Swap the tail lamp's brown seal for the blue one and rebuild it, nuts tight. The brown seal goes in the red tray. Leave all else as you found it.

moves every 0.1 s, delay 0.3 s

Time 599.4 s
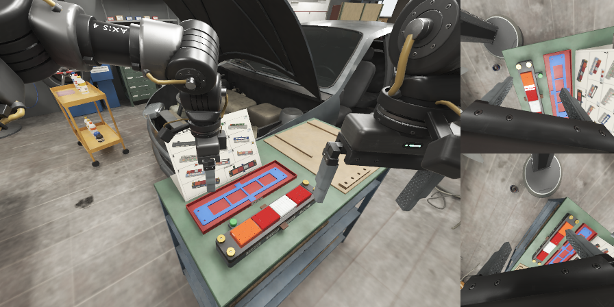C536 R549557299500600500401500512110e596470252 L487586345500600500482500598094e430503321

hold
hold
hold
hold
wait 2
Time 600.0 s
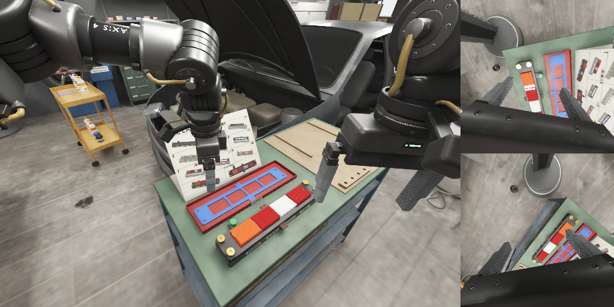C536 R549557299500600500401500512110e596470252 L486586345500600500482500598094e430503321

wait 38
B497500500
B486500500
B472500501
B464500504
B467500506
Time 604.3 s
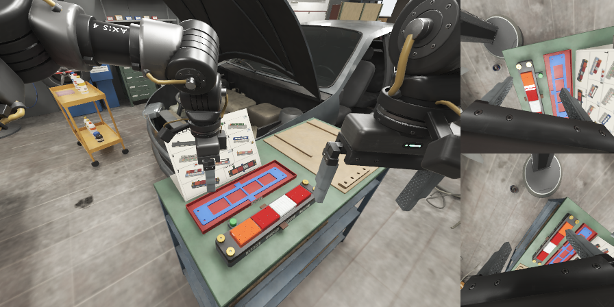C536 R549557299500600500401500512110e596470252 L486586344500600500482500598094e430503320

B481500505
B495500505
B503500505
B506500505
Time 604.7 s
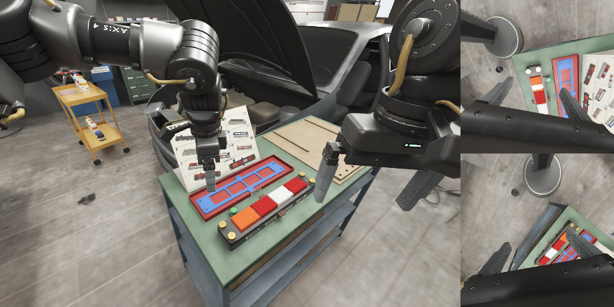C535 R549557300500600501401500512110e596471256 L487585345500600500482500598094e431503325

B507500508
B508500512
B508500514
B509500515
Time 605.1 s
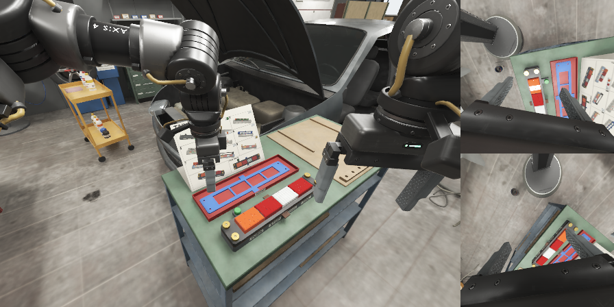C536 R549558299500600500401500512110e596470249 L486586344500600499481501598094e430503318

B509500515
B509500515
B508500512
B506500510
